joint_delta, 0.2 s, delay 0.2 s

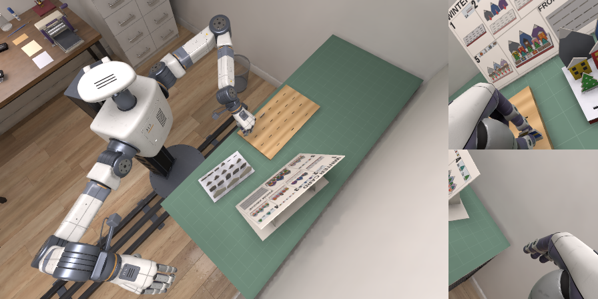R joints 12 96 34 103 97 -97 16, 402 -478 1164, 0 0 -100, 100 0 0, 96, tips 15 -12 123, 21 106 124, 4 106 125, -13 107 122, -28 104 102. L joints 110 56 -116 130 52 -51 67, 494 147 890, 11 -5 -99, -91 39 -12, 0, tips 15 -39 124, 17 -52 126, 6 -45 63, -10 -43 56, -22 -41 51. Torso joints 587. Base. Camera 629 -346 1877, -19 35 -92, 94 32 -8

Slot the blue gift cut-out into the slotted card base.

R500501500498502501500500 L462328557523454390671500t502492497i501508497m500500500r500500500l500500500 T499 B500500500
